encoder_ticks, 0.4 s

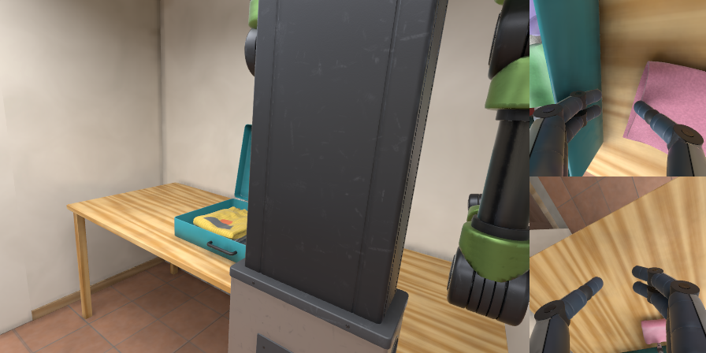R joints 0 -9 113 -14 -61 -158, 486 -247 208, 9 0 -100, -94 34 -8, 38, tips 0 -28 146, 12 27 147, -12 27 147. L joints 0 9 70 19 -81 82, 513 234 59, 4 36 -93, -8 -93 -36, 42, tips 0 30 145, 12 -29 147, -12 -29 147. Torso joints 794. Base. Camera -512 -159 636, 81 54 -23, 57 -82 6
2054,1941,3336,1889,1355,247,38,0,-28,146,12,27,147,-12,27,147,2046,2155,2847,2264,1124,2981,42,0,30,145,12,-29,147,-12,-29,147,794,0,0,2048

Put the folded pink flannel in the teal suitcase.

2054,1941,3336,1889,1355,247,38,0,-28,146,12,27,147,-12,27,147,2014,2125,2949,2337,1059,3031,47,0,32,145,12,-31,147,-12,-31,147,794,0,0,2048
